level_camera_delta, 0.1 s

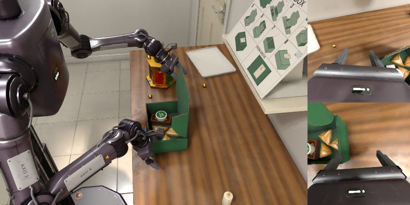R -21 854 638, 41 89 18, 9 15 -98, 110. L 120 783 1050, 71 65 -27, -35 -1 -94, 66. Base. Camera 1796, -2 67 74, 100 4 0

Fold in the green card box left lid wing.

R499509500500500500500 L478500488500507499500 B500500500
